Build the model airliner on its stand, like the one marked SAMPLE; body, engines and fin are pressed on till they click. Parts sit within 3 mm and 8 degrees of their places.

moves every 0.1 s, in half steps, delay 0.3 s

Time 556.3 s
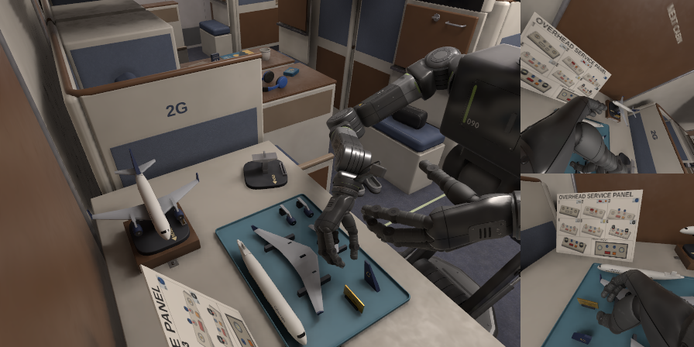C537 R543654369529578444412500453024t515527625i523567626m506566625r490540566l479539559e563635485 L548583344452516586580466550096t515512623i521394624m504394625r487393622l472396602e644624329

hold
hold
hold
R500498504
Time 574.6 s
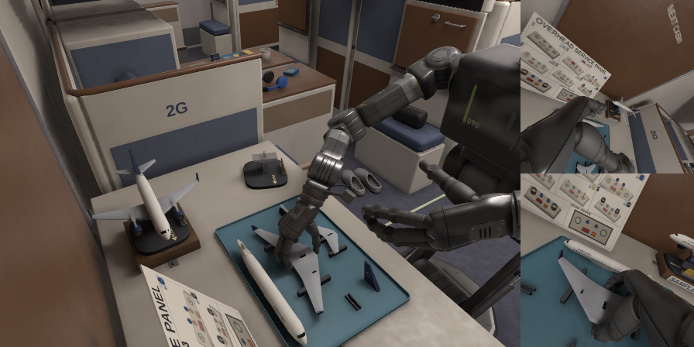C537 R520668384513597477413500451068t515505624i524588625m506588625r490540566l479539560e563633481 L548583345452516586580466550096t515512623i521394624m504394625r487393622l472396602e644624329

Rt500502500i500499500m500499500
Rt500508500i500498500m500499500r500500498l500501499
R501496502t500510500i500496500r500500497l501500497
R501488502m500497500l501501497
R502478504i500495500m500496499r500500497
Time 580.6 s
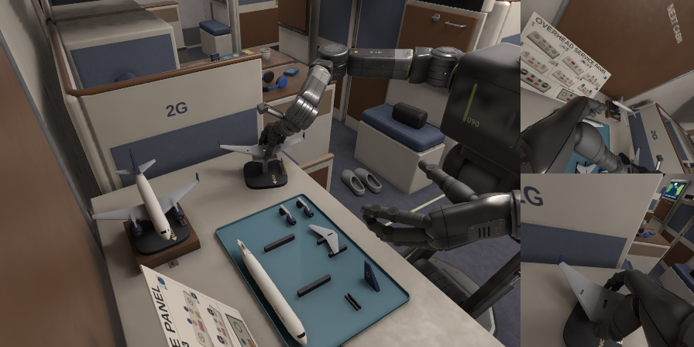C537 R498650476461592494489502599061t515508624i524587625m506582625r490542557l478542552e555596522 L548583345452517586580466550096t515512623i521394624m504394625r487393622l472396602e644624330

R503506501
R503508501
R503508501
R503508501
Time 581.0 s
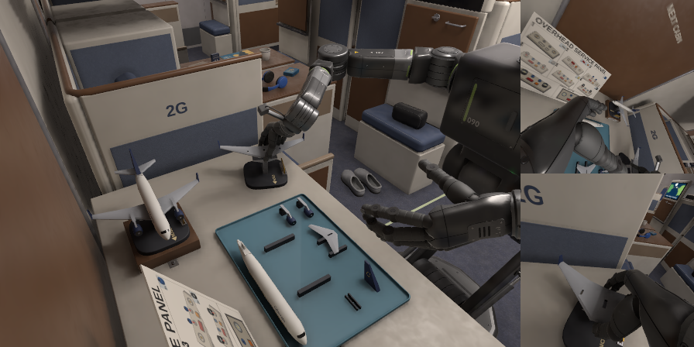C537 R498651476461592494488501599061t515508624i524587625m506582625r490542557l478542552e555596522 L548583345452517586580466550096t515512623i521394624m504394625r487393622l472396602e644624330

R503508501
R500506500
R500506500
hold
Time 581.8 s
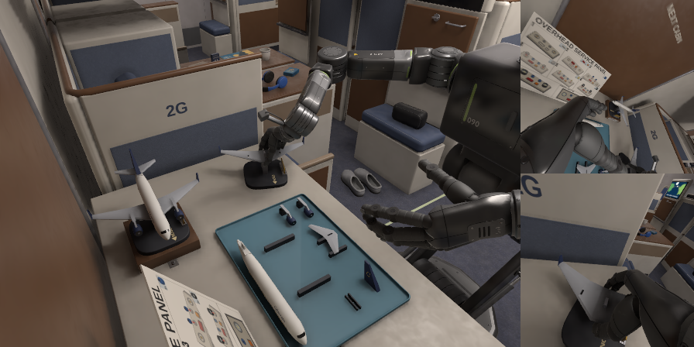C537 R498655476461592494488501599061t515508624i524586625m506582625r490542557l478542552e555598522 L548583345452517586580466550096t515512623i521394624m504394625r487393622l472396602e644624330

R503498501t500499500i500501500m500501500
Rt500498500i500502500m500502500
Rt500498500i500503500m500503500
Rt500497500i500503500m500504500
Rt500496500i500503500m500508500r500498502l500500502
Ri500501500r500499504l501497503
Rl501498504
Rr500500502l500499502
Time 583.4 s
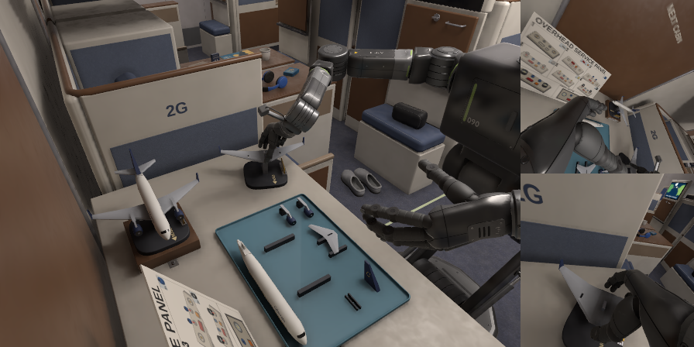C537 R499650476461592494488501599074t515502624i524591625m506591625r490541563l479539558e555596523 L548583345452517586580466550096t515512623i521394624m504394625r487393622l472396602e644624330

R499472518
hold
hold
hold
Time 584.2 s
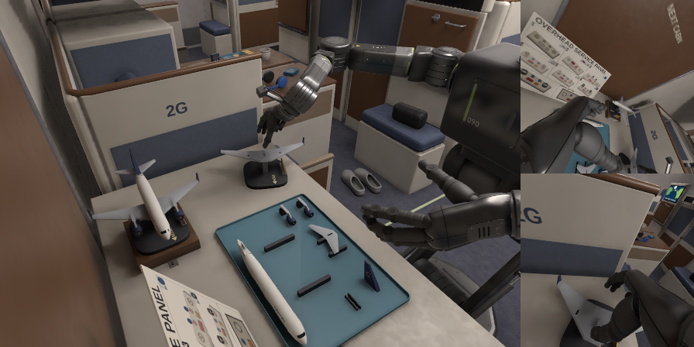C537 R498640481461592494488501599074t515502624i524591625m506591625r490540566l478539560e557591527 L548583345452517586580466550096t515512623i521394624m504394625r487393622l472396602e644624330

R502498409504460505500t500511500i500488500m500488500
R504500404503456507500t500504500i500498500m500498500
R504502404503456507500t501522496i499490498m500490497r500501498l501500498
R504506404503456507500t500502500i500497500m500497500r500500501l501500500
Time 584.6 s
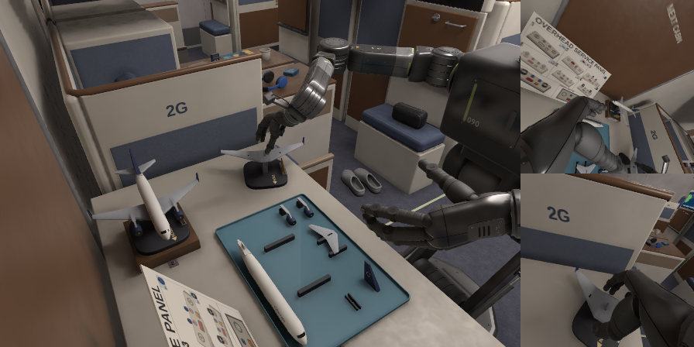C537 R498640468461591488469499595055t515511625i524581625m506582625r490540566l478539560e555591523 L548583345452517586580466550096t515512623i521394624m504394625r487393622l472396602e644624330

R504508402503454507500t500503500i500497500m500497500r500500501
R503510400503454507500t499493501i500502501m500502501
R504512402503456507500
R503516404502456505500
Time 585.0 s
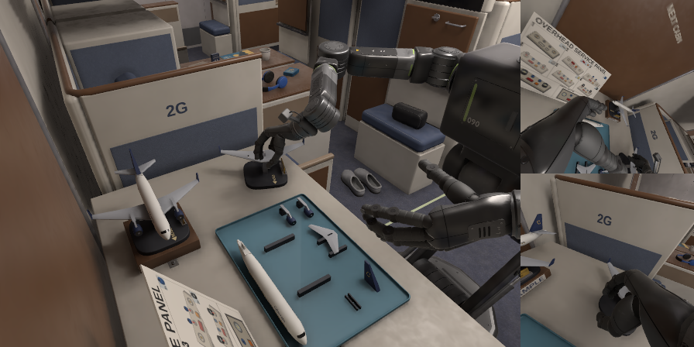C537 R499641446462590478440494580036t516523624i523574625m506574624r490540566l479539559e553591513 L548583345452517586580466550096t515512623i521394624m504394625r487393622l472396602e644624330

R503518404502456505500
R503516404503456507500
R503516404503456507500
R501518405503456507500
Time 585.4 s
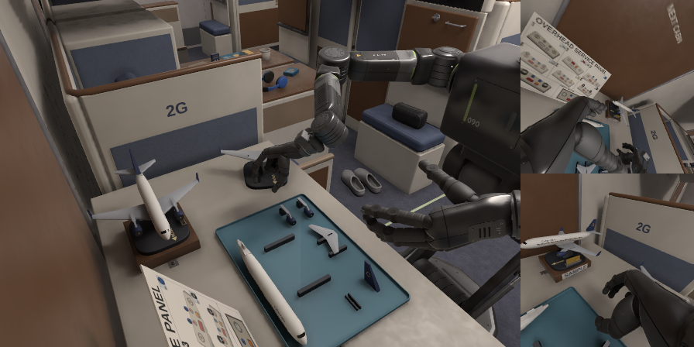C537 R499644424467589468417489555042t515518624i523575626m506575625r490540566l479539560e552593503 L548583345452516586580466550096t515512623i521394624m504394625r487393622l472396602e644624330

R501518405503456507500
R502516403502456505500
R500514403501456506500
R500514403501456508500
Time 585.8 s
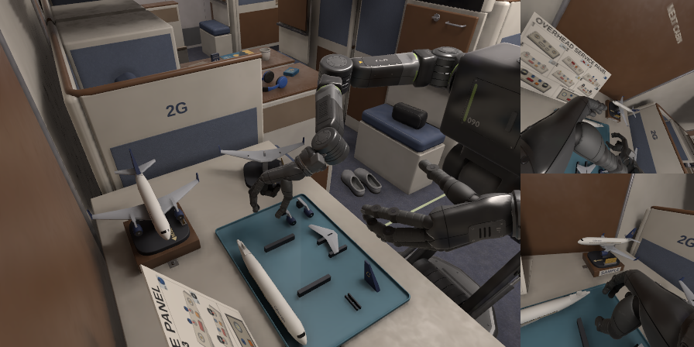C537 R500649402474589462405483524042t515518624i523575626m506575625r490540566l479539560e552595493 L548583345452516586580466550096t515512623i521394624m504394625r487393622l472396602e644624330

R500512403503456507500
R501512405502458505500
R500510412502460505500
R499506430502468505500
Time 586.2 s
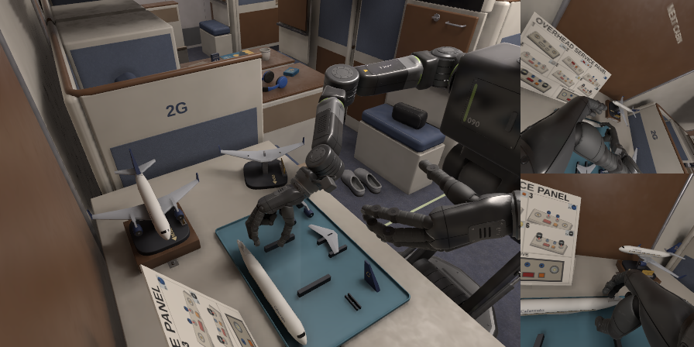C537 R500652381484589457403478492042t515518624i523575626m506575625r490540566l479539560e554599480 L548583345452516586580466550096t515512623i521394624m504394625r487393622l472396602e644624330

R498502448500476504500
R500500476499488503500
hold
R500496504
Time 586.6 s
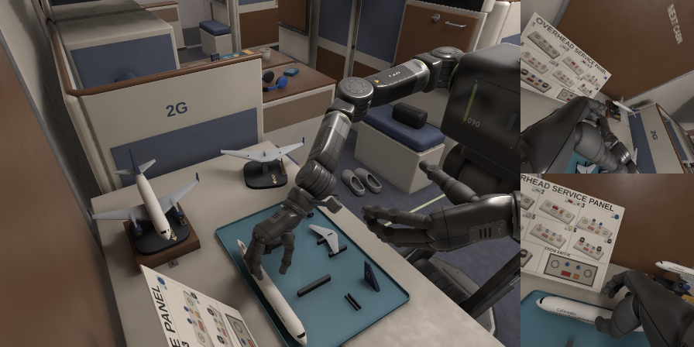C537 R500655363492590457410475465042t515518624i523575626m506575625r490540566l479539560e560602464 L548583344452516586580466550096t515512623i521394624m504394625r487393622l472396602e644624330

hold
R501502502
R500520504497500499500
R499540507497498499500
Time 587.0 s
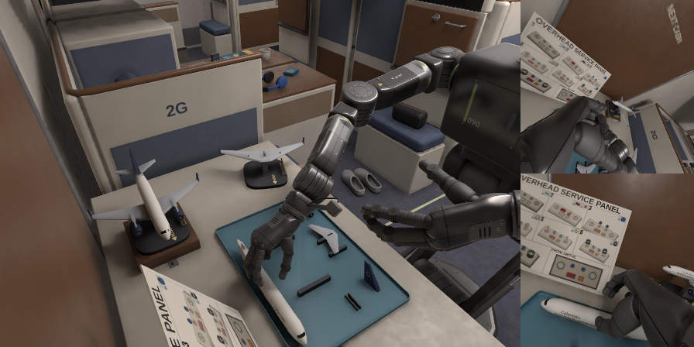C537 R500655361493590456411475462042t515518624i523575626m506575625r490540566l479539560e562603460 L548583345452516586580466550096t515512623i521394624m504394625r487393622l472396602e644624330

R499544507
R500534504
R502526504e507526492
R503518503e505522496
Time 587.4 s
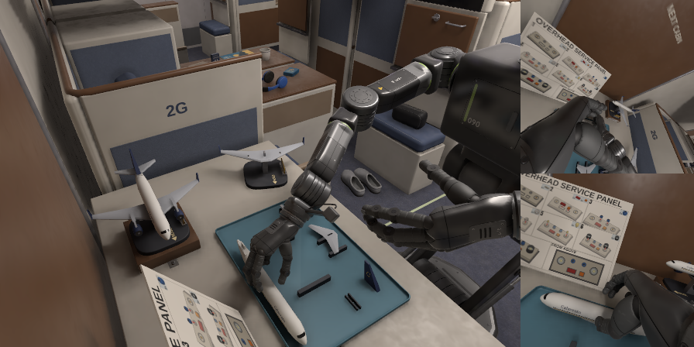C537 R500661361494589455411475462042t515518624i523575626m506575625r490540566l479539560e563606459 L548583345452516586580466550096t515512623i521394624m504394625r487393622l472396602e644624330

R502512505e504514498
R502498504
hold
hold
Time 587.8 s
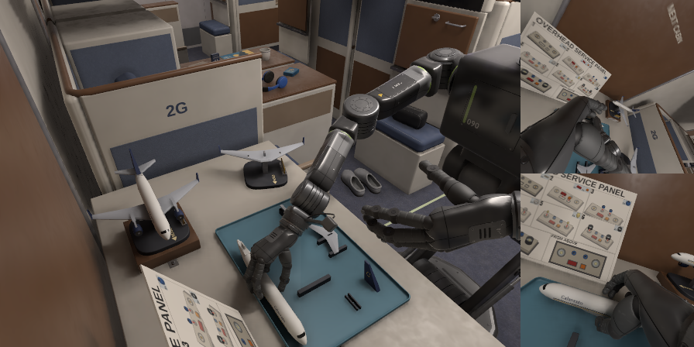C537 R500667361494589455411475462042t515518624i523575626m506575625r490540566l479539560e564612458 L548583345452516586580466550096t515512623i521394624m504394625r487393622l472396602e644624329

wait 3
R502498505
hold
R502496505
hold
hold
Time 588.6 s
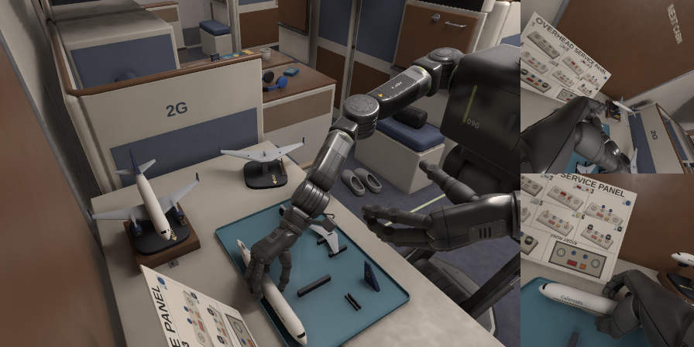C537 R500667361494589455411475462042t515518624i523575626m506575625r490540566l479539560e564612458 L548583345452516586580466550096t515512623i521394624m504394625r487393622l472396602e644624329

Rt500505500i500495500m500496500
hold
Rt500505500i500495500m500496500
Rt500504500i500495500m500496500
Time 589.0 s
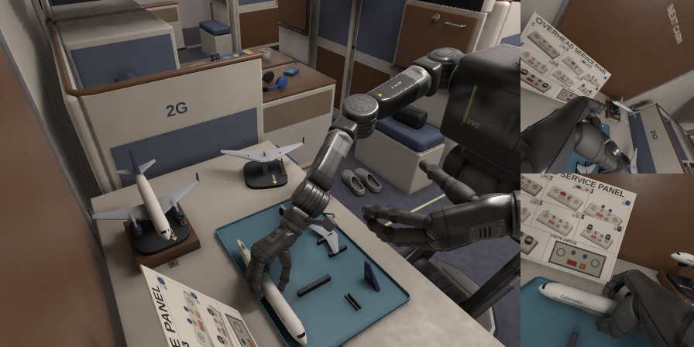C537 R500667361494589455411475462042t515518624i523575626m506575625r490540566l479539560e564612458 L548583345452516586580466550096t515512623i521394624m504394625r487393622l472396602e644624329

Ri500495500m500496500
Rt500504500i500494500m500496500
Rt500501500i500498500m500499500
Rt501507498i500497498m500498499r500500498l500500499
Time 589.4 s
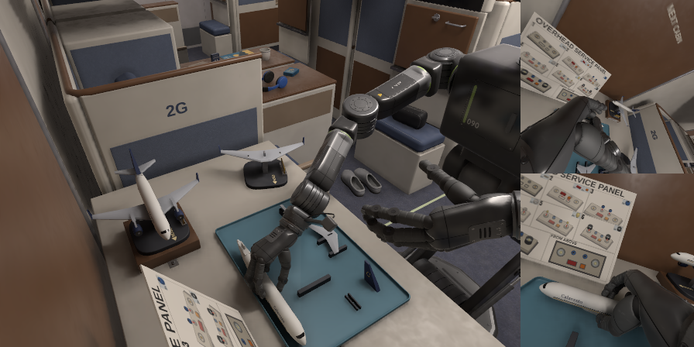C537 R500667361494589455411475462030t515524624i523568626m506570625r490540566l479539560e564612458 L548583345452516586580466550096t515512623i521394624m504394625r487393622l472396602e644624329

Rt501513497i499495498m500496498r500500497l500500497
Rt501515496i499494498m500495498
R502492504t501514497i499493498m499494498r500500497l501500497
R503484503t501513497i499492498r500500497
R502472504l501501498
R502462505r500500497l500500498
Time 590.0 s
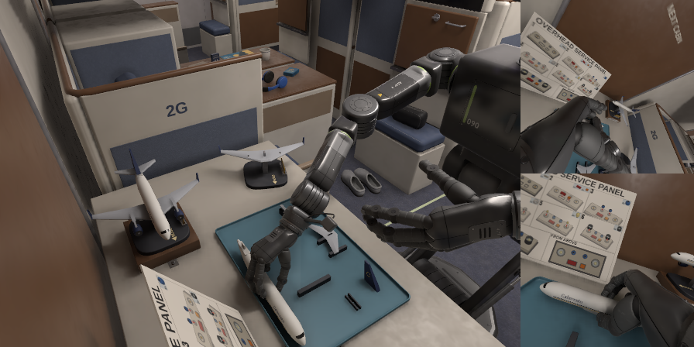C537 R500667361494589455411475462027t515526624i523567625m507569625r490540564l479539557e564612458 L548583345452516586580466550096t515512623i521394624m504394625r487393622l472396602e644624329

R502454510
R502446519r500501497l500500498
R503450525
R502460528
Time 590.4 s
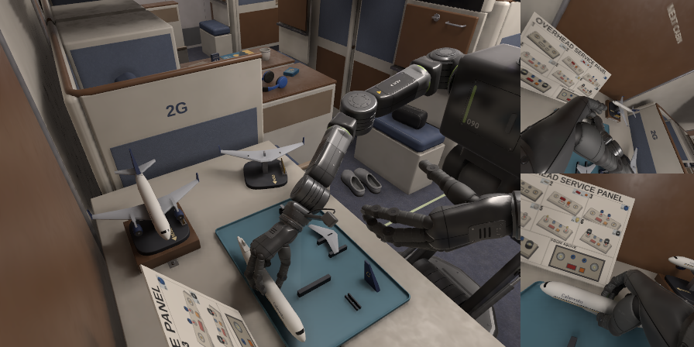C537 R500663361494589455411475462027t515525624i523566625m506568625r490540560l479540555e563609460 L548583345452516586580466550096t515512623i521394624m504394625r487393622l472396602e644624329

R503474521r500501498l500501498
hold
R502496505
Rr499502499l500501500
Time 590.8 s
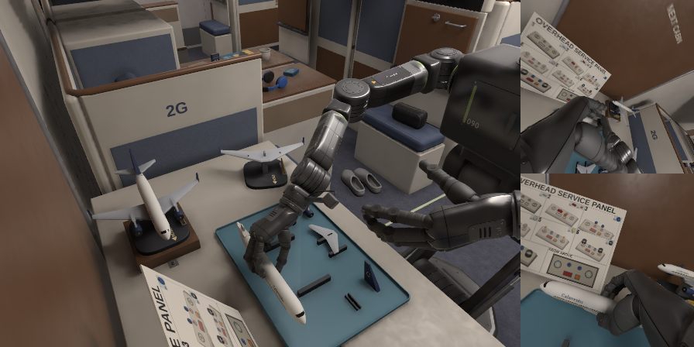C537 R500653365494589455411475462027t515525624i523566625m506568625r490541558l479540553e558603467 L548583345452516586580466550096t515512623i521394624m504394625r487393622l472396602e644624329

R502496504
R503494516
R501492541500504500500
R499490566500506500500
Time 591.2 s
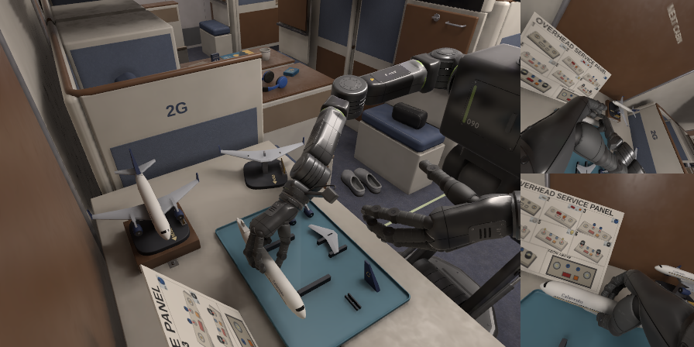C537 R500652366494589455411475462027t515525624i523566625m506568625r490542556l478541551e558602469 L548583344452516586580466550096t515512623i521394624m504394625r487393622l472396602e644624329

R500488586500506500500
R500486597500508500500
R501484598500508500500
R501484598500508500500
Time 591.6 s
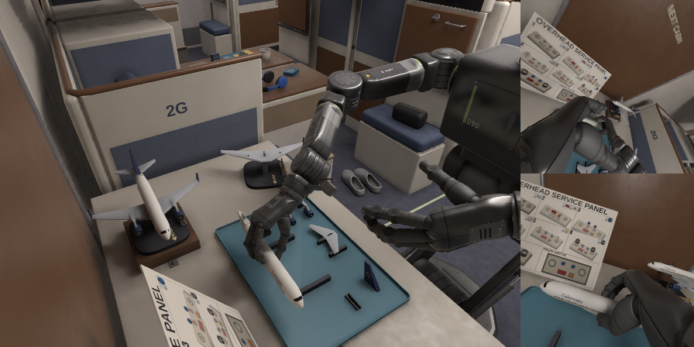C537 R499651374493589455410475464027t515525624i523566625m506568625r489543556l478542551e555601477 L548583344452516586580466550096t515512623i521394624m504394625r487393622l472396602e644624329

R501482598501508497500
R499482599501510497500
R499480599502510499500
R501482598502508499500
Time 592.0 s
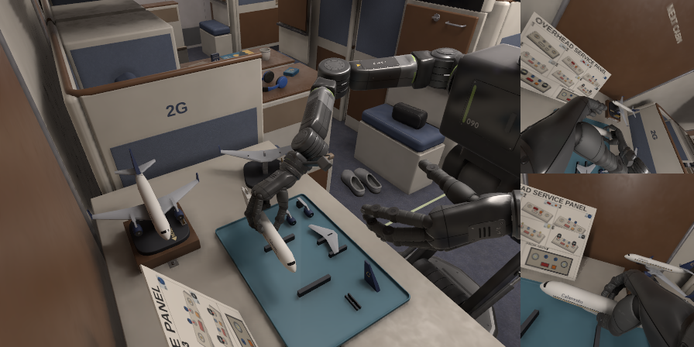C537 R499649394490589456408474470027t515525624i523566625m506568625r489543556l478542551e552599498 L548583345452516586580466550096t515512623i521394624m504394625r487393622l472396602e644624329

R500480597500508500500
R499480599500508500500
R499480599502508499500
R501482598502508499500
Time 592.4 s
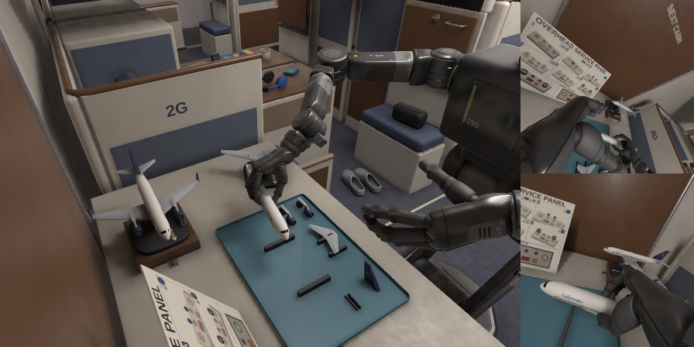C537 R499645415487589457406475476027t515525624i523566625m506568625r489543556l478542551e554596517 L548583345452516586580466550096t515512623i521394624m504394625r487393622l472396602e644624329

R501484598501508497500
R501486598500510500500e537488567
R500488597500510500500
R500492597502508499500
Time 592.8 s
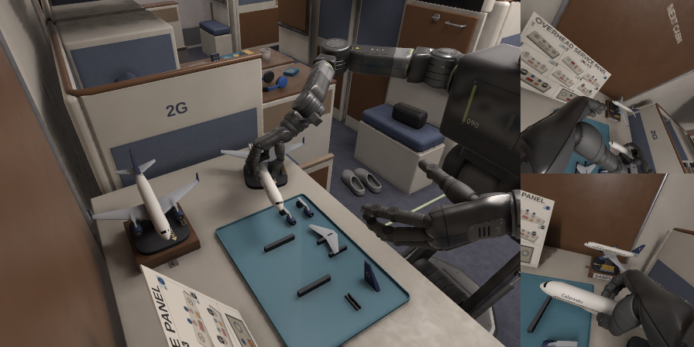C537 R498642436485590458405475482027t515525624i523566625m506568625r489543556l478542551e560595534 L548583345452516586580466550096t515512623i521394624m504394625r487393622l472396602e644624329

R500494597502508499500
R500496597502508499500
R500498592500508500500
R502498576500508500500
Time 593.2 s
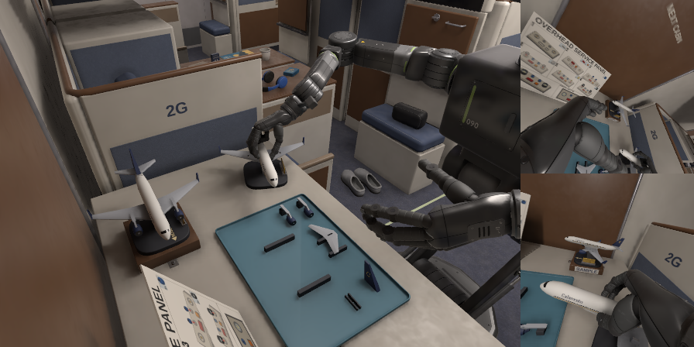C537 R498640458482590460404476488027t515525624i523566625m506568625r489543556l478542551e569593549 L548582345452517586580466550096t515512623i521394624m504394625r487393622l472396602e644624329

R501500559500506500500
R501498537
R501498517502502499500
hold
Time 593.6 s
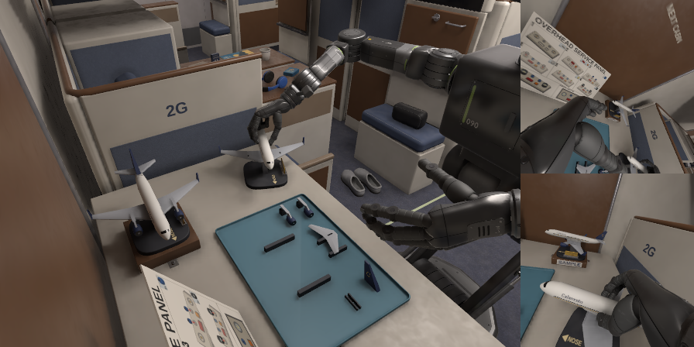C537 R498640477480590461403476494027t515525624i523566625m506568625r489543556l478542551e579594560 L548582345452517586580466550096t515512623i521394624m504394625r487393622l472396602e643624329

hold
hold
hold
hold
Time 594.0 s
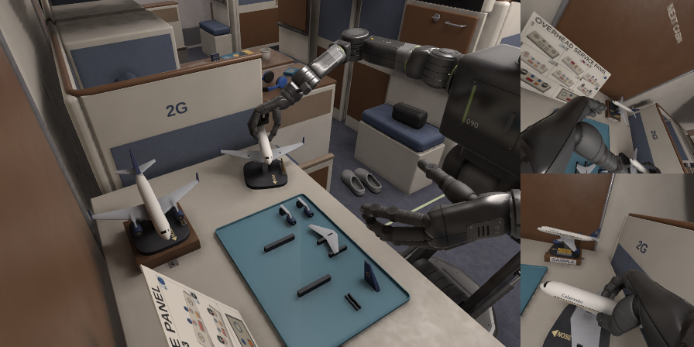C537 R497640482480590462403476496027t515525624i523566625m506568625r489543556l478542551e582595562 L548583345452517586580466550096t515512623i521394624m504394625r487393622l472396602e643624329

R504496498
R503496497
hold
hold
hold
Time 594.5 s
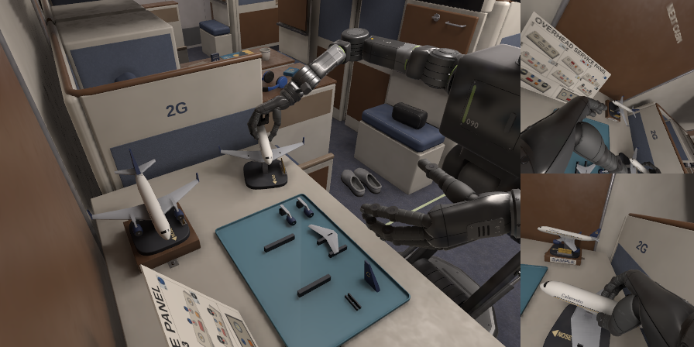C537 R497640482480590462403476496027t515525624i523566625m506568625r489543556l478542551e582595562 L548582345452517586580466550096t515512623i521394624m504394625r487393622l472396602e643624329

R505502482501500497500
R507510468503502497500
R506514471
R504512485t500514497i499493499
R505506496
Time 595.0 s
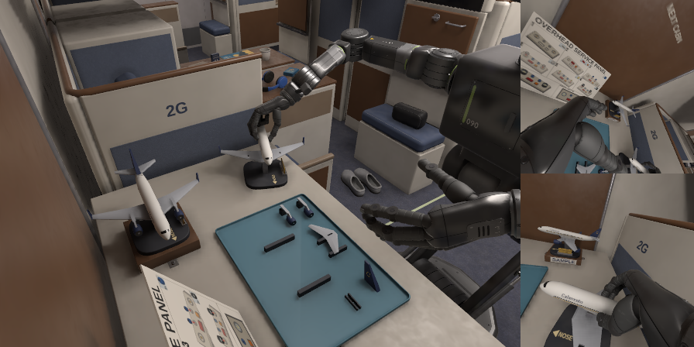C537 R498641481480591462403477496027t515525624i523566625m506568625r489543556l478542551e581595561 L548582345452517586580466550096t515512623i521394624m504394625r487393622l472396602e643624329

hold
hold
hold
R502496499499500498500
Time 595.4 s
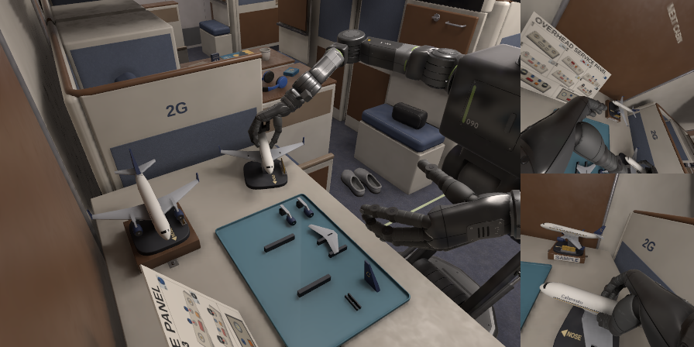C537 R498644477481591463402478496027t514525624i523566626m506568625r489543556l478542551e578595559 L548583345452517586580466550096t515512623i521394624m504394625r487393622l472396602e643624329

R502500499495502498500
R503502501490504498500
R503504503
R503504501
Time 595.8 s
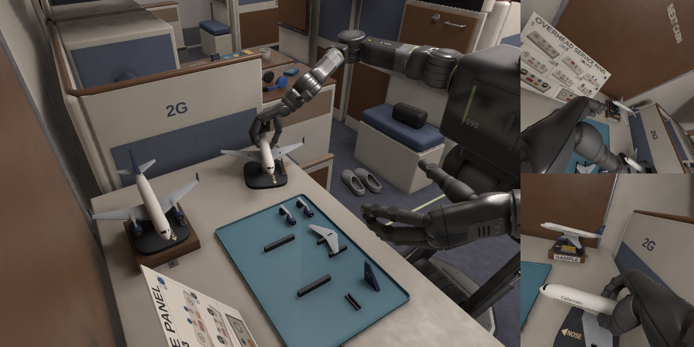C537 R498644477481591463402479496027t514525624i523566626m506568625r489543556l478542551e578595559 L548583345452517586580466550096t515512623i521394624m504394625r487393622l472396602e643624329

R502504499498500501500
R502506499
R503506501
R503504501t503514496m501494498
